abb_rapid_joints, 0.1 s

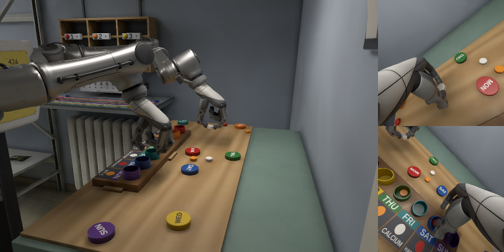R joints 80 35 -61 88 -114 86 -126, 619 5 930, -22 -6 -97, 95 20 -23, 17, tips 16 27 122, 18 75 124, 7 47 80, -11 43 71. L joints 79 66 -80 106 63 -64 68, 717 271 932, -10 -1 -100, -99 -4 10, 7, tips 17 -34 122, 18 -69 124, 7 -47 74, -11 -45 66. Torso joints 643. Base. Camera 948 -630 1208, -31 91 -28, 95 32 0
T_ROB_R: MoveAbsJ [80.1,35.4,-61.5,88.4,-113.9,85.5,-125.6], vmax, fine, tool0;
T_ROB_R: g_MoveTo 17.3;
T_ROB_R: Set_thumb [15.8,27.2,122.1];
T_ROB_R: Set_index [17.6,74.7,123.8];
T_ROB_R: Set_middle [6.7,46.7,80.3];
T_ROB_R: Set_ring [-10.8,43.4,71.4];
T_ROB_L: MoveAbsJ [78.6,66.0,-80.3,105.5,63.1,-63.7,67.6], vmax, fine, tool0;
T_ROB_L: g_MoveTo 7.3;
T_ROB_L: Set_thumb [17.0,-34.2,122.4];
T_ROB_L: Set_index [18.4,-68.7,123.8];
T_ROB_L: Set_middle [7.0,-46.9,74.2];
T_ROB_L: Set_ring [-10.6,-44.6,66.1];
Set_torso [643.4];
Set_base [0.0,0.0,0.0];

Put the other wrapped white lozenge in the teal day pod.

T_ROB_R: MoveAbsJ [83.0,29.9,-63.2,81.6,-119.1,86.2,-118.5], vmax, fine, tool0;
T_ROB_R: Set_thumb [16.3,26.8,122.1];
T_ROB_R: Set_index [17.6,74.8,123.7];
T_ROB_R: Set_middle [6.7,46.7,80.4];
T_ROB_R: Set_ring [-10.8,43.3,71.1];
T_ROB_L: MoveAbsJ [77.6,71.2,-79.4,112.7,66.3,-65.9,68.0], vmax, fine, tool0;
T_ROB_L: g_MoveTo 0.0;
T_ROB_L: Set_thumb [16.9,-37.3,121.7];
T_ROB_L: Set_index [19.0,-65.0,122.6];
T_ROB_L: Set_ring [-10.6,-44.1,66.3];
